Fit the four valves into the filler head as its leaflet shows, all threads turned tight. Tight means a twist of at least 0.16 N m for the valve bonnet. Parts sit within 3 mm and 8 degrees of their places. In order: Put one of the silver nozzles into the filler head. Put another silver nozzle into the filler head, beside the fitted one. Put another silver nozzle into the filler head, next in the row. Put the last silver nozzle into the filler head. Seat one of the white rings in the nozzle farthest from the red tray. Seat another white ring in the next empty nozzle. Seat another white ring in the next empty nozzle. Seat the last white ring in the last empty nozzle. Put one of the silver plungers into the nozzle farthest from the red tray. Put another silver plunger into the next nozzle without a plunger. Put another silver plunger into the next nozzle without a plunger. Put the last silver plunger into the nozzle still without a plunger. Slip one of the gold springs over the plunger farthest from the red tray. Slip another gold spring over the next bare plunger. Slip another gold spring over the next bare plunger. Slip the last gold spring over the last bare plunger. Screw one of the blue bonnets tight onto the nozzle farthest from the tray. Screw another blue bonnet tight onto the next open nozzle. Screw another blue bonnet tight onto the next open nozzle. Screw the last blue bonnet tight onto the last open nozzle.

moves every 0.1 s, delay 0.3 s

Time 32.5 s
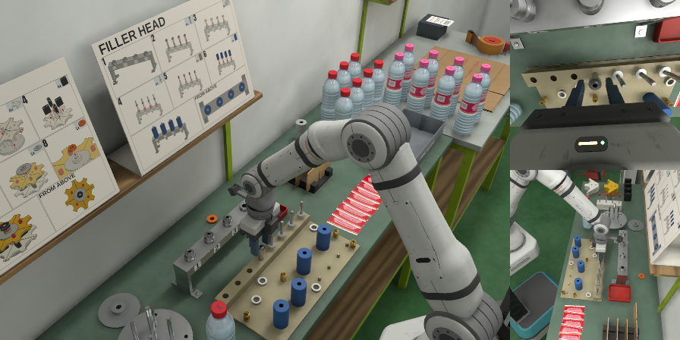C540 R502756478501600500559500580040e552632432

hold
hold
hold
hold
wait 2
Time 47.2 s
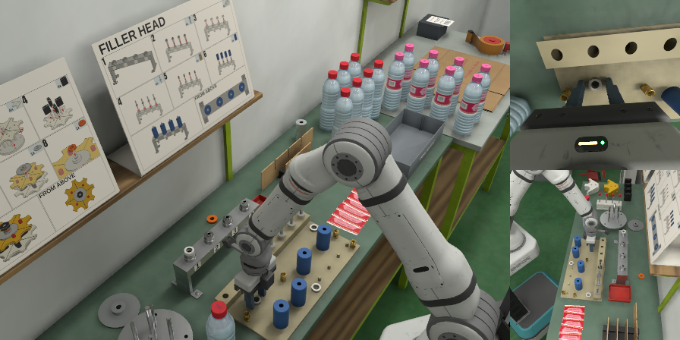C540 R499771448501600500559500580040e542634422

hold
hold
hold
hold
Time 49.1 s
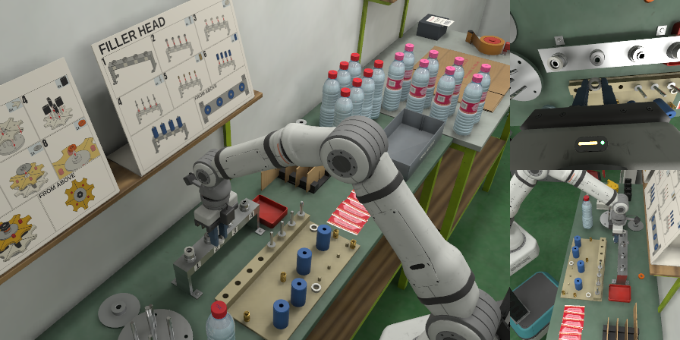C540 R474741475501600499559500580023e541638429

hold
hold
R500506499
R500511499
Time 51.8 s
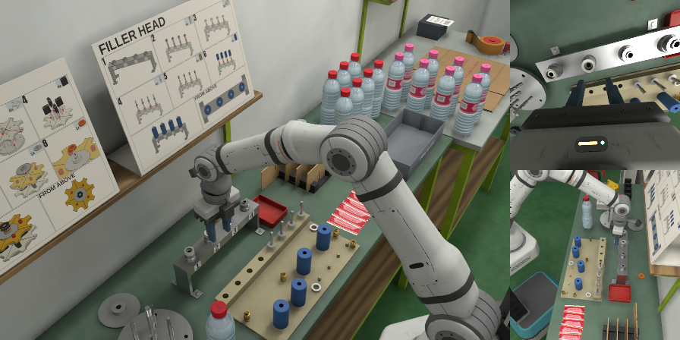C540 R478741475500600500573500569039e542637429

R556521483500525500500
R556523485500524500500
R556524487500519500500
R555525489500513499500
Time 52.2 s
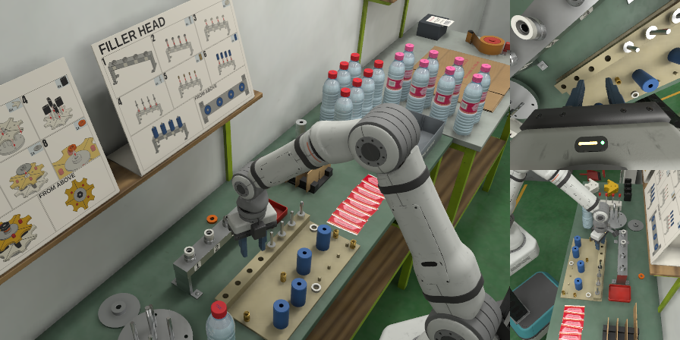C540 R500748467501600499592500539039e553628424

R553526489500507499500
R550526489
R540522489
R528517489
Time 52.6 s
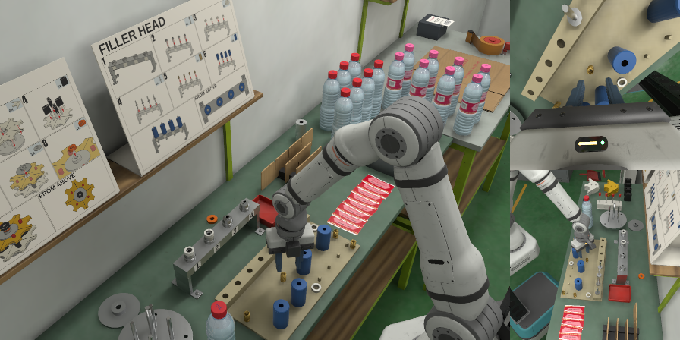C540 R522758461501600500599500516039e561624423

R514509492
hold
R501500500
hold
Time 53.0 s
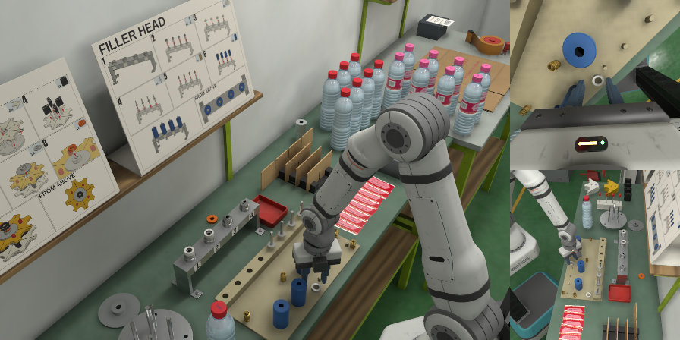C540 R537766457501600499599500514039e564624426

hold
R500505500
R501510500
R501512500
R500510500
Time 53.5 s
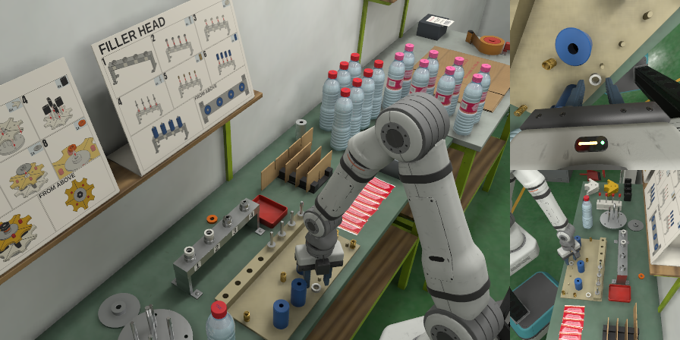C540 R537766457501600499599499515039e564624426

R500506500
hold
hold
R500500500500500500461
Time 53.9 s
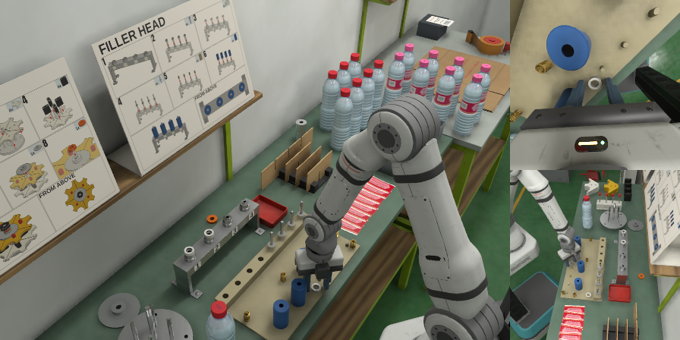C540 R538771456501600499599499515039e562626429

hold
hold
hold
hold
hold
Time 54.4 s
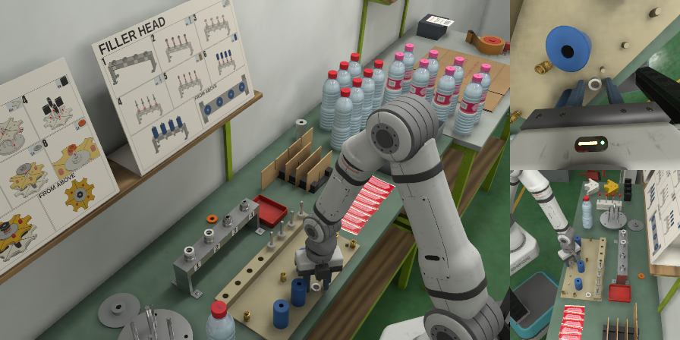C540 R538771457501600499599499515036e561627430

hold
hold
R499488501
R497475502
R488461507
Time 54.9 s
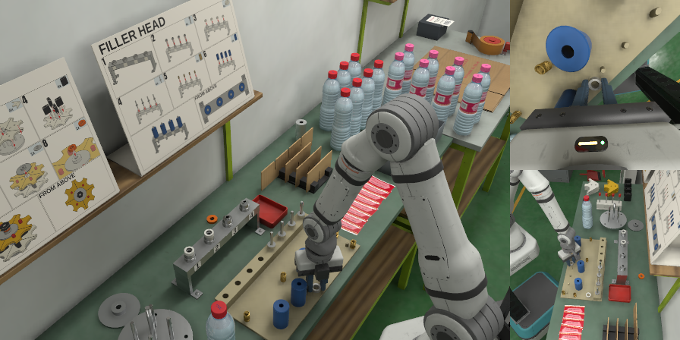C540 R538771457501600499599499515024e561627430

R479457513
R468458521499496500500
R461464526499492500500
R456472529500485500500
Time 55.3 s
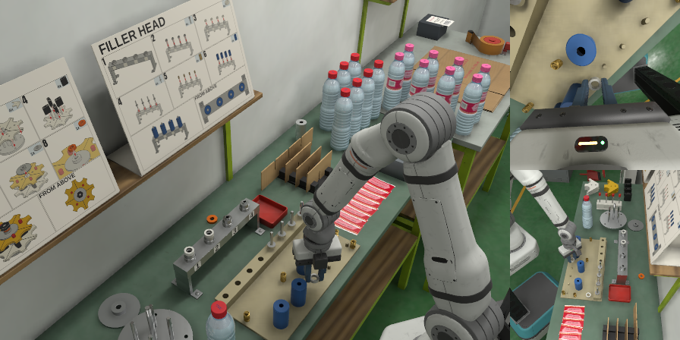C540 R535760458501600500599499515024e566623424

R453478531500480500500
R452483532500477501500
R451486533500476501500
R451489533500475501500
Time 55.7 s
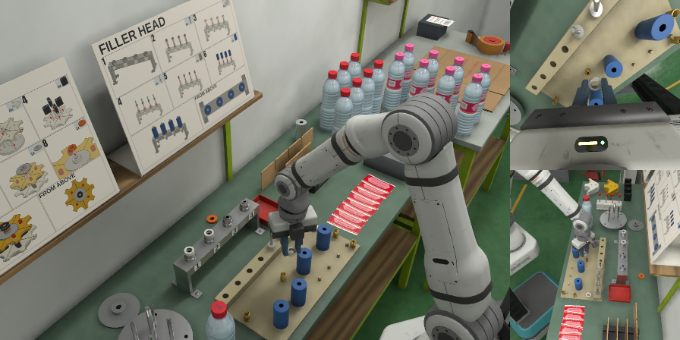C540 R519747469501600499596499529024e566622422

R450491534500475500500
R452493534501476500500
R454495532501479501500
R462496526500484501500
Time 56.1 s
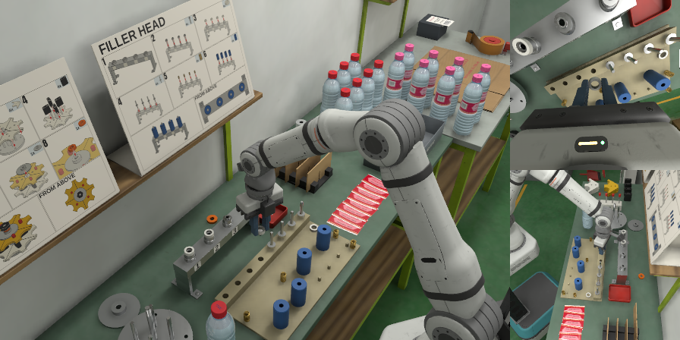C540 R499741482501600499581500559024e556629429

R473497520500489501500
R486498511
hold
hold
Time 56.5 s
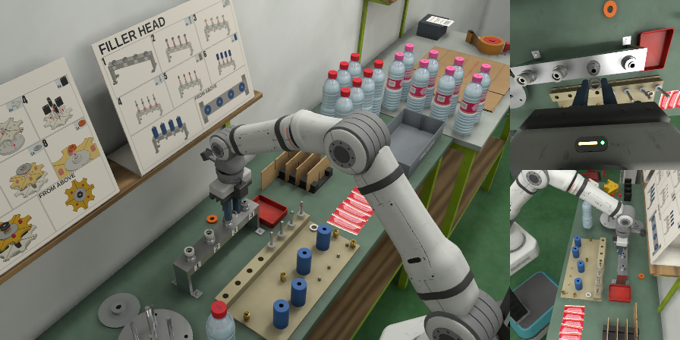C540 R482740494501600499562500578024e545640437

R500500500
hold
R500503500
R500509500
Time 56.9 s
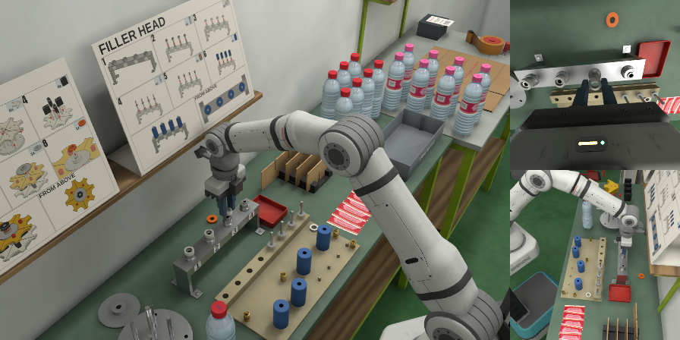C540 R480739496500600499560500580024e543642439

R500512500
R500510500
R500507500
R500505500
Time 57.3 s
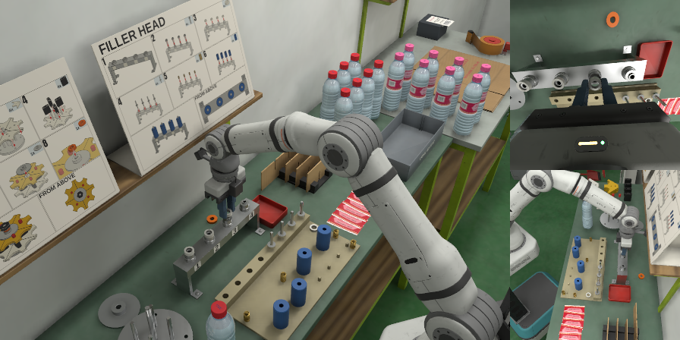C540 R480741496501600499560500580024e542643439

R500504500
R500502500
hold
hold
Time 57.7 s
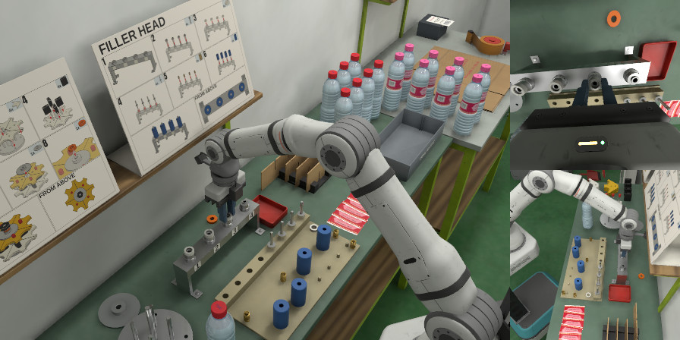C540 R480744496500600499560500580024e542644440

R500501500500500500516
hold
hold
hold
hold
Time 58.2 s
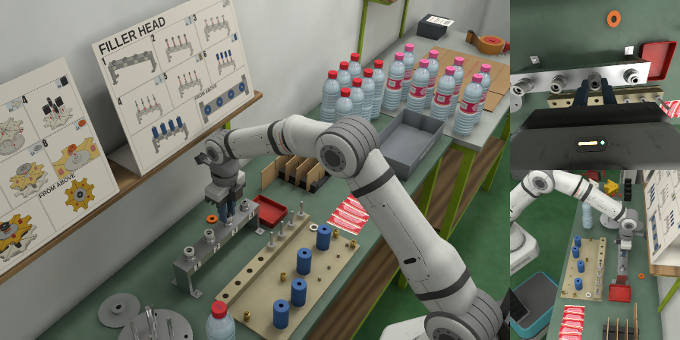C540 R480744496500600499560500580027e541644440

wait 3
R503490500
R508481501
R522479503501500501500
R536486504501500502500
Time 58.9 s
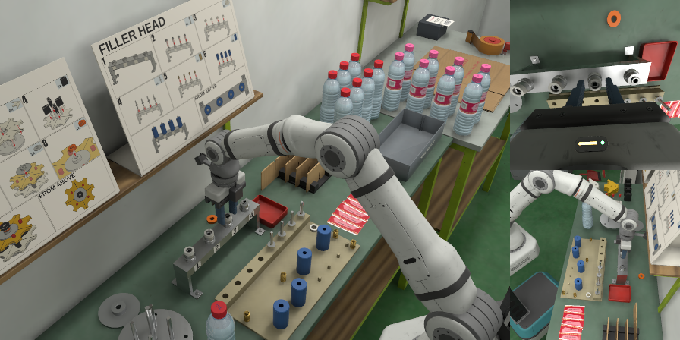C540 R480745496500600499560500580040e541644440

R549494506502500503500
R555501507503500503500
R558508507503500504500
R557514508503500504500
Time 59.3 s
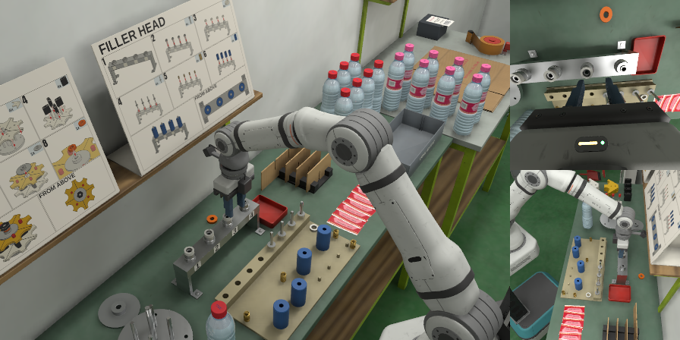C540 R488738497499600500560500580040e548638438

R555519509503500504500
R553523509504500504500
R549529511504500504500
R546533513503500504500
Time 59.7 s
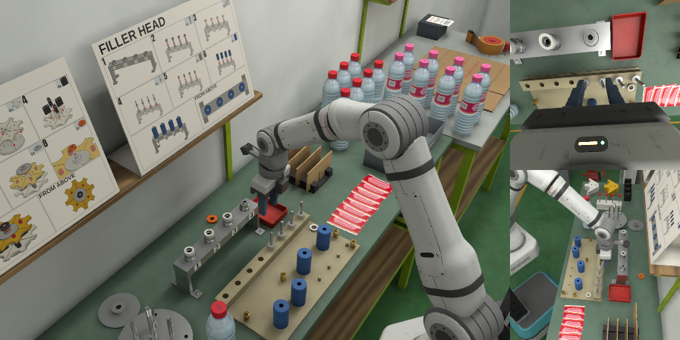C540 R510741500493600504560501580040e561630436

R539538517503500504500
R532539519503500503500
R522534517
R513525514
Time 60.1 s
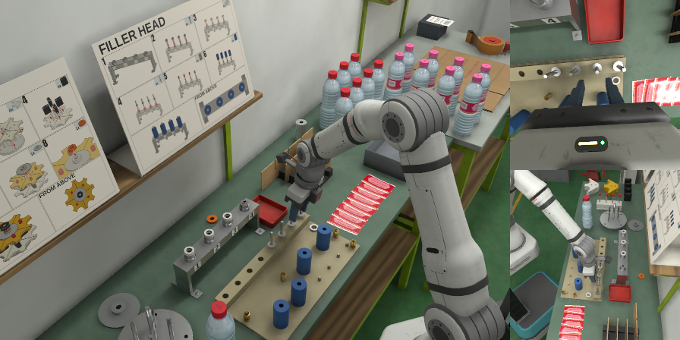C540 R530752504487599509560501580040e570629440

R505513508
hold
hold
hold
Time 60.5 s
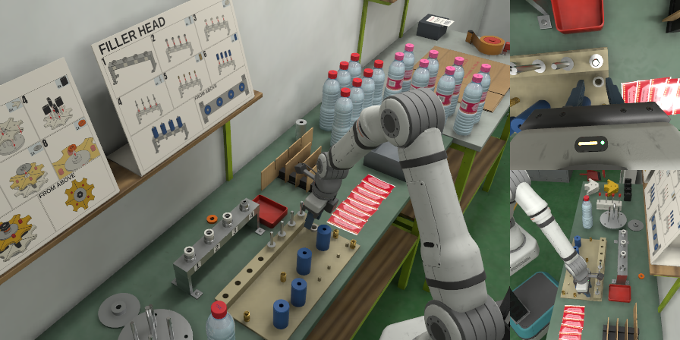C540 R539764510484598511560501580040e571635450

R500500500
R500503500500500501500
R500508500
R501512500
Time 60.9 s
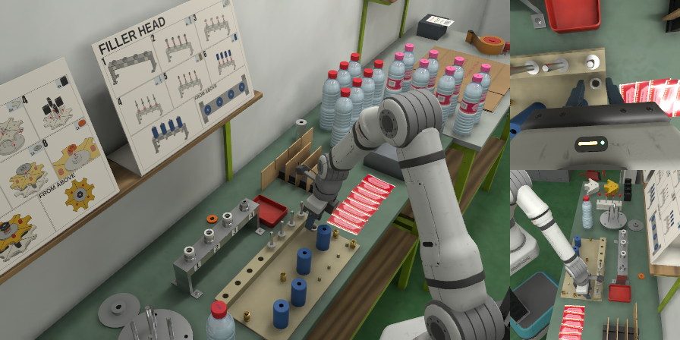C540 R540766511484598511560500580040e571635451

R500512500
R500508500
hold
hold
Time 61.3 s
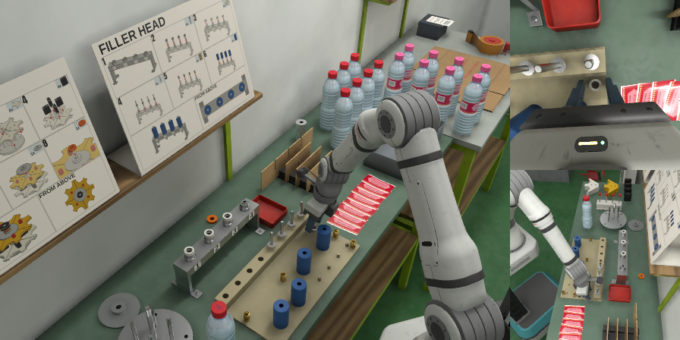C540 R540770511484598511560501580040e571637452

hold
R500500500500500500461
hold
hold
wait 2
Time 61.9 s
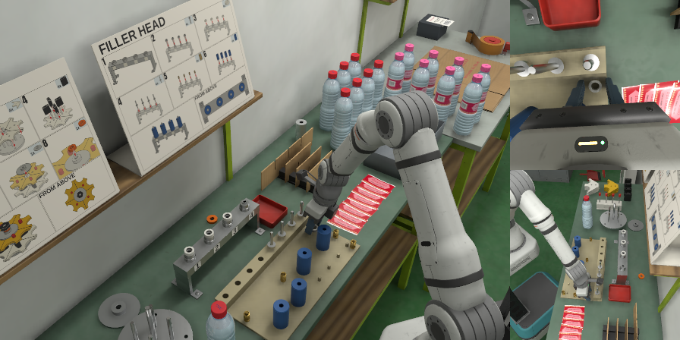C540 R540771511484598511560501580040e571638453

hold
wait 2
R500488500
R499475500
R495460499500503500500
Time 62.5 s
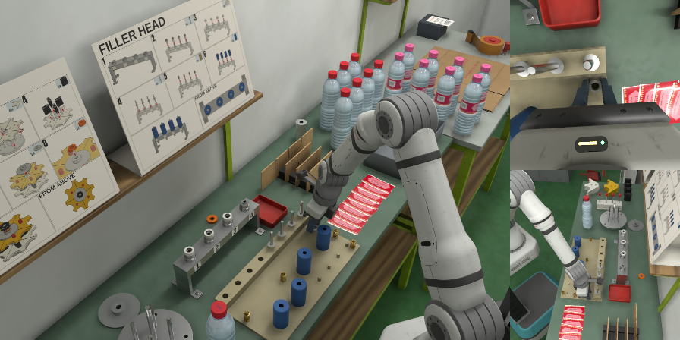C540 R540771511484598511560501580023e571638453

R489452497500505500500
R477452497500506499500
R466458496500506499500
R454471497500504500500
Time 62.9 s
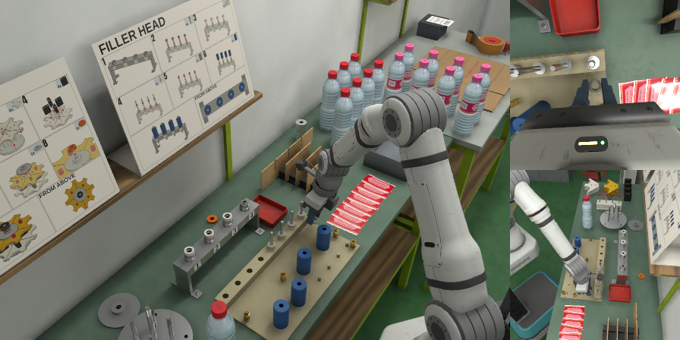C540 R539760511484598512562501579023e572634449

R446480498
R443487500500498500500
R441489503500495500500
R443490504500494501500
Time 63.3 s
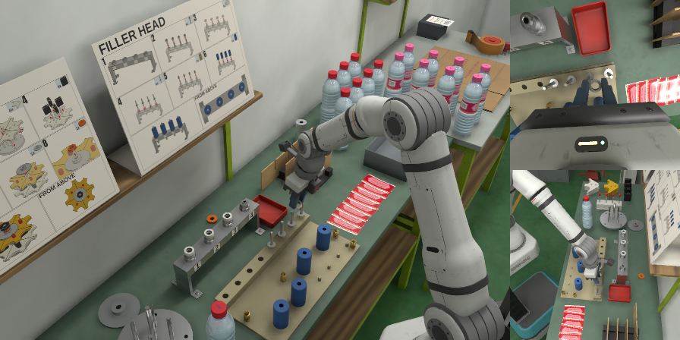C540 R525745510485598513567500574023e570628439

R446491504500494501500
R456493503500496501500
R468495502
R483497501500499501500
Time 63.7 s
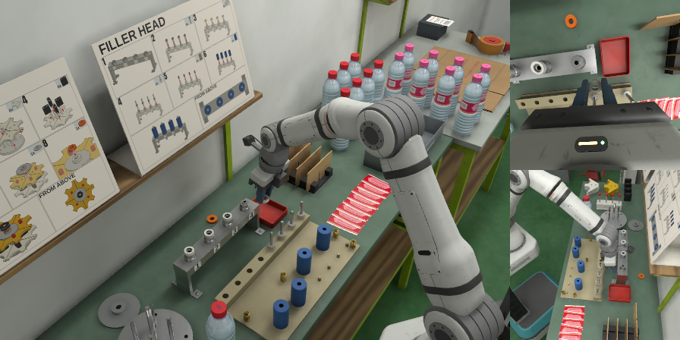C540 R502741511485598512562500578023e560633440

hold
hold
hold
R500506500
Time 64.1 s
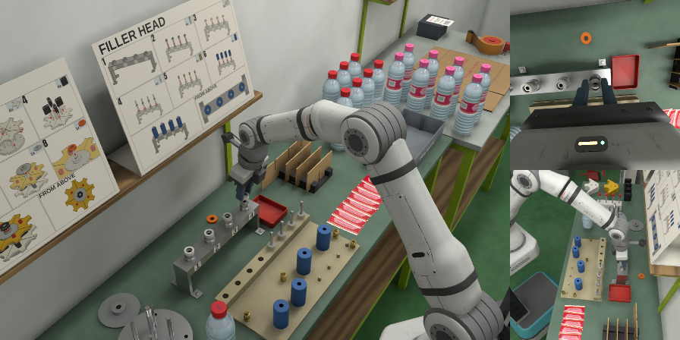C540 R490739512484598512560500580023e553637442

R500511500
R500512500
R500508500
R500506500
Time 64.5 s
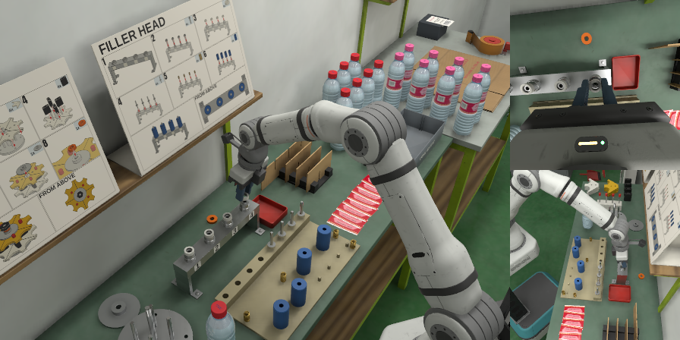C540 R490740512484598512560500580023e553638442

R500505500
R500503500
hold
hold
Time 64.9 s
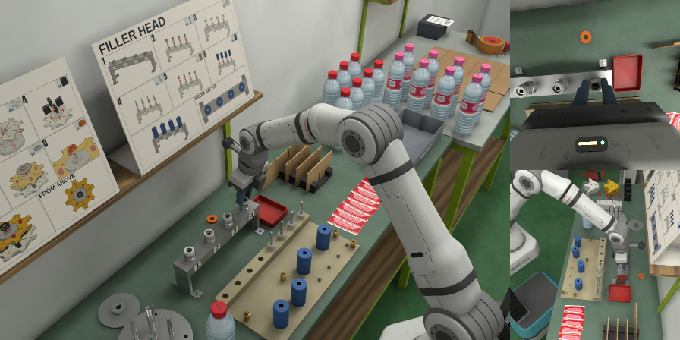C540 R490744512484598512560500580023e552639443

R500501500500500499516
hold
R500501500500500500500
hold
hold
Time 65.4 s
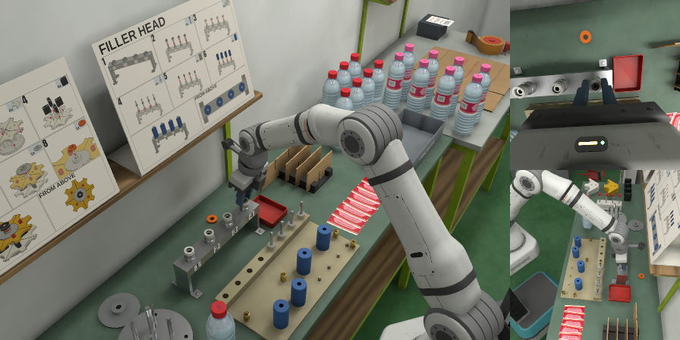C540 R490744512484598512560500580023e552639443

hold
hold
hold
hold
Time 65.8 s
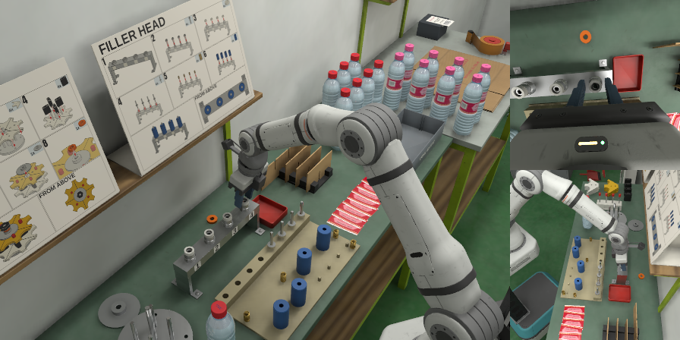C540 R490744512484598512560500580039e552639443

hold
R503492497500500499487
R507486491499500498500
R516490480497500496500
R526502468494500493500
R534512459493500490500
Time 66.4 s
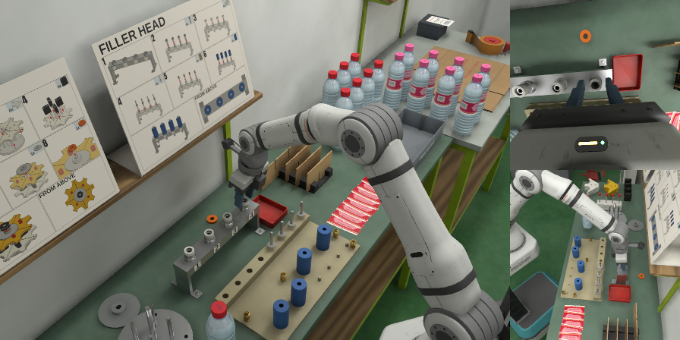C540 R491743511485598512560500580039e552639443

R536515455492500490500
R532514460494500492500
R523511471496500495500
R512506484
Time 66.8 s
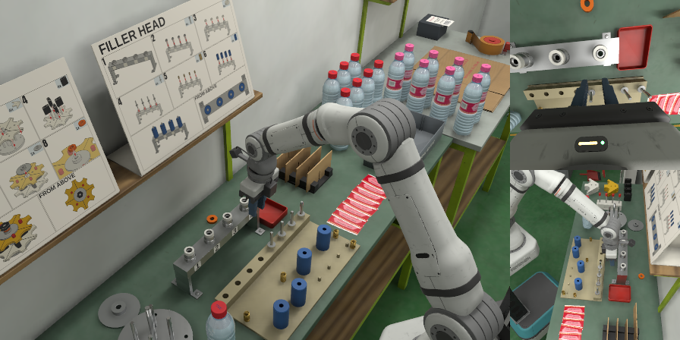C540 R502744498495600504560500580026e555634438

hold
R501500499
hold
hold
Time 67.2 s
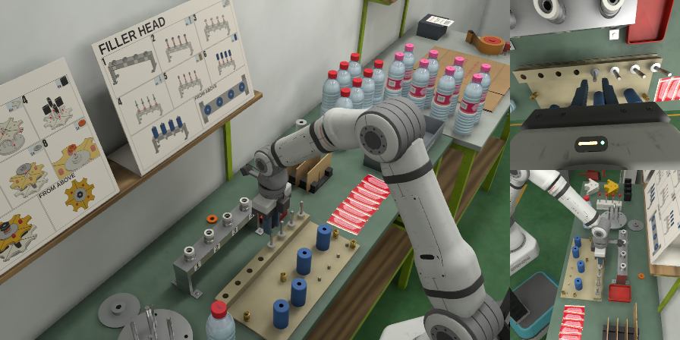C540 R509747488500600500560500580026e558630434

R500512500
R500523500
R500526500
R500518500
R500509500
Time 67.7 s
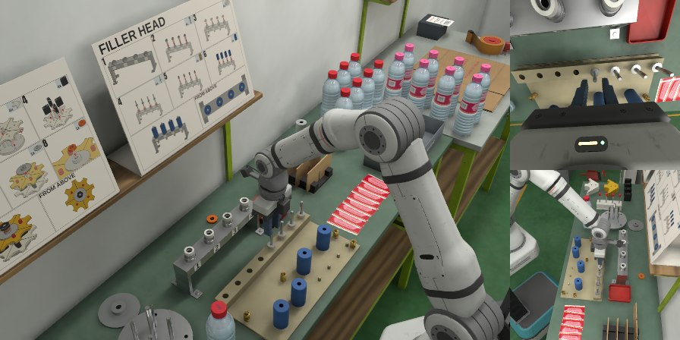C540 R510750487500600499560500580026e557630434

R500503500
hold
R500500500500500500474
hold
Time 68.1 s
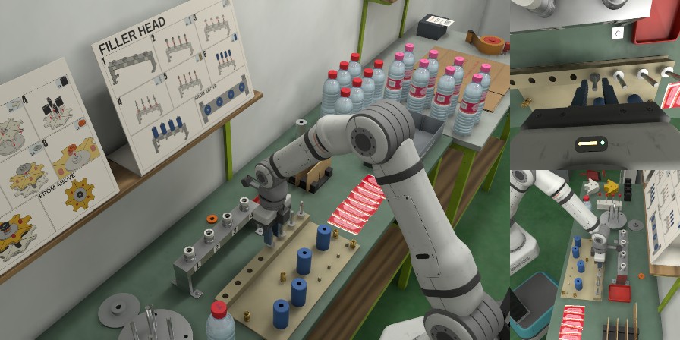C540 R510757488500600499560500580026e555634437

hold
hold
hold
hold
hold
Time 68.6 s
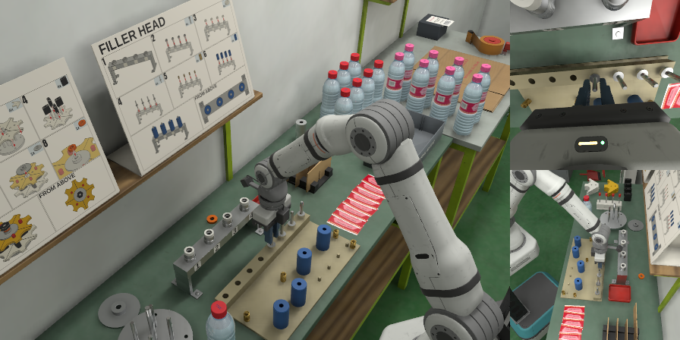C540 R510757488500600499560500580013e554634437

hold
R500494500
R500488500
R500480500
R499474499
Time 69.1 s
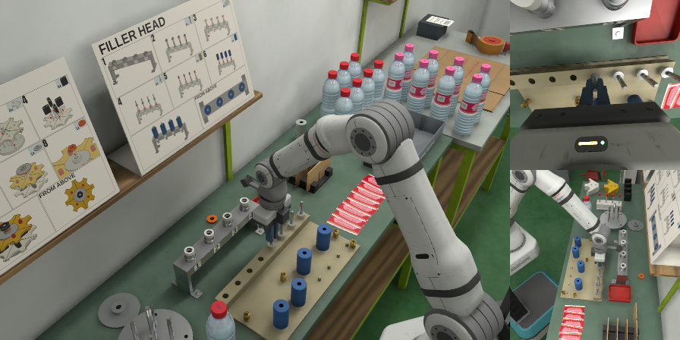C540 R510757488501600499560500580008e554634437

R490467496
R479462491
R465464485
R456469481
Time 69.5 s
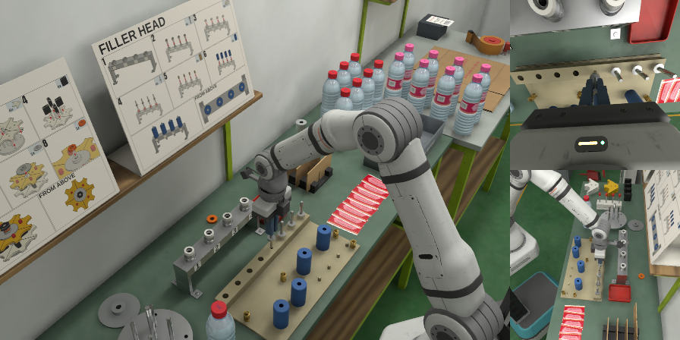C540 R509748487500600500560500580008e557631435

R449475479
R447479478
R447482478
R447484477
